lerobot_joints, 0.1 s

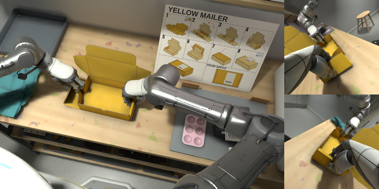R joints 49 52 -74 116 75 -44 -22, 506 -89 42, 0 0 -100, 0 100 0, 3, tips 17 38 134, 27 58 135, 5 58 135, -11 47 60. L joints 29 50 -42 111 86 -64 -48, 517 174 45, -1 -8 -100, 5 100 -8, 27, tips 16 -36 135, 24 -79 138, 7 -79 133, -11 -43 66. Torso joints 804. Base. Camera 101 -188 969, 43 7 -90, 20 -98 2
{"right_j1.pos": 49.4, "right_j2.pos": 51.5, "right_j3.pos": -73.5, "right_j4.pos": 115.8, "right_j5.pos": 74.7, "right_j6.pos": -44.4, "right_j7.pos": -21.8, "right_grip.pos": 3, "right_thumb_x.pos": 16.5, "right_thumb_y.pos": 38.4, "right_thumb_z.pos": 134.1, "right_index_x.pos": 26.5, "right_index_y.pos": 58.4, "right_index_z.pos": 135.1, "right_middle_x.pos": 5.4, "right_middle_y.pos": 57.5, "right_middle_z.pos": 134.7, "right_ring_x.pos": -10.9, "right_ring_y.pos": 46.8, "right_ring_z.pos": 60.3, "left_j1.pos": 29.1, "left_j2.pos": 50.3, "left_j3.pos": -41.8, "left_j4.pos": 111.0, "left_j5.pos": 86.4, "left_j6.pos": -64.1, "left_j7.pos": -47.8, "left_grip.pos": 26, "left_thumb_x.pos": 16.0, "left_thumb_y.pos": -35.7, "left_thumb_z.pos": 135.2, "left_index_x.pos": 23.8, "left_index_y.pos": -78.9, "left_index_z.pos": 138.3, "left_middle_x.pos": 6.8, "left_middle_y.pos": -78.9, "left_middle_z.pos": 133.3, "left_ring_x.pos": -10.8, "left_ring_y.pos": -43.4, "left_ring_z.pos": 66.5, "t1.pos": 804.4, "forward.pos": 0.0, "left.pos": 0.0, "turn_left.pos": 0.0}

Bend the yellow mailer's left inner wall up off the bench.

{"right_j1.pos": 49.4, "right_j2.pos": 51.4, "right_j3.pos": -73.5, "right_j4.pos": 115.8, "right_j5.pos": 74.6, "right_j6.pos": -44.3, "right_j7.pos": -21.7, "right_grip.pos": 0, "right_thumb_x.pos": 20.6, "right_thumb_y.pos": 72.4, "right_thumb_z.pos": 118.1, "right_index_x.pos": 23.4, "right_index_y.pos": 46.7, "right_index_z.pos": 130.2, "right_middle_x.pos": 5.5, "right_middle_y.pos": 43.6, "right_middle_z.pos": 126.7, "right_ring_x.pos": -10.9, "right_ring_y.pos": 46.8, "right_ring_z.pos": 60.3, "left_j1.pos": 29.1, "left_j2.pos": 49.6, "left_j3.pos": -42.3, "left_j4.pos": 110.9, "left_j5.pos": 85.8, "left_j6.pos": -63.9, "left_j7.pos": -47.5, "left_grip.pos": 0, "left_thumb_x.pos": 18.0, "left_thumb_y.pos": -58.7, "left_thumb_z.pos": 125.2, "left_index_x.pos": 23.8, "left_index_y.pos": -56.9, "left_index_z.pos": 131.3, "left_middle_x.pos": 5.8, "left_middle_y.pos": -55.9, "left_middle_z.pos": 130.3, "left_ring_x.pos": -10.8, "left_ring_y.pos": -44.4, "left_ring_z.pos": 63.5, "t1.pos": 804.4, "forward.pos": 0.0, "left.pos": 0.0, "turn_left.pos": 0.0}
